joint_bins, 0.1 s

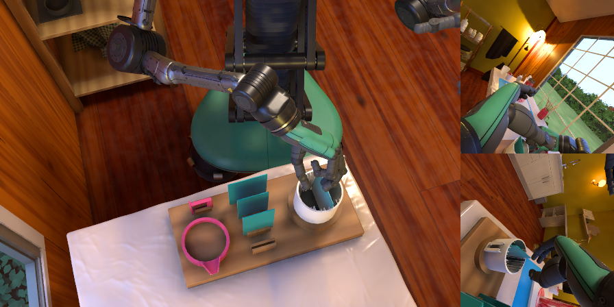R joints 54 20 -46 104 48 -66 -48, 555 46 917, 60 4 -80, -3 100 2, 19, tips 15 30 125, 24 64 126, 7 64 125, -10 41 66, -22 39 59. L joints 11 21 31 142 74 -66 59, 439 216 1142, 35 -93 -13, -93 -33 -17, 96, tips 15 12 123, 21 -106 124, 4 -106 125, -13 -107 122, -28 -104 102. Torso joints 216. Camera 880 -88 1716, -44 -3 -90, 0 100 -3

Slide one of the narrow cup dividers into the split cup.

127 126 127 131 108 121 149 49 128 128 128 128 128 128 128 128 128 128 128 128 128 128 128 128 128 128 128 128 128 128 255 128 128 128 128 128 128 128 128 128 128 128 128 128 128 128 128
